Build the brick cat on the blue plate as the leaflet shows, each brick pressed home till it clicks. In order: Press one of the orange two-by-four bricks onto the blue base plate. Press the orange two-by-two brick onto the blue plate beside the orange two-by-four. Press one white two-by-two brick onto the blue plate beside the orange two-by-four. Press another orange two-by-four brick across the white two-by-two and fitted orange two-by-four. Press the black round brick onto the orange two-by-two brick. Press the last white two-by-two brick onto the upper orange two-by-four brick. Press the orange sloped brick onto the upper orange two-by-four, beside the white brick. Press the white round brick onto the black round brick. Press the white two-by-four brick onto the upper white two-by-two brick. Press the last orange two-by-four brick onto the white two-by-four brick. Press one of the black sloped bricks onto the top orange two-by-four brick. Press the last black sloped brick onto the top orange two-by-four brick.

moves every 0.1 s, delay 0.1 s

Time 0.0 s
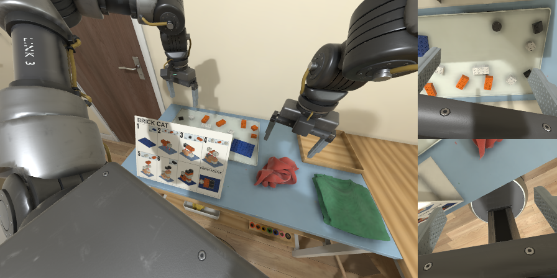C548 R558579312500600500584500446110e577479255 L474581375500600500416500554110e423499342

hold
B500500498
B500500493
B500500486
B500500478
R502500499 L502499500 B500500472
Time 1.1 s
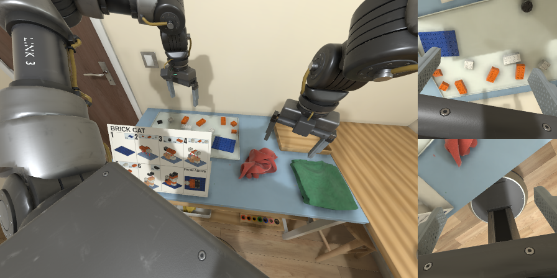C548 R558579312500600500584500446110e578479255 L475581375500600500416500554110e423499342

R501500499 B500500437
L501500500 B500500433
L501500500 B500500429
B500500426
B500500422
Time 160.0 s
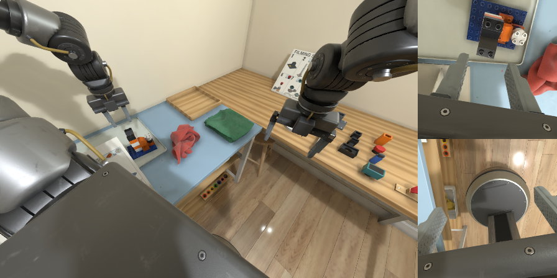C548 R558579312500600500584500446110e577479255 L413594355500600500583500556046e390488308

done
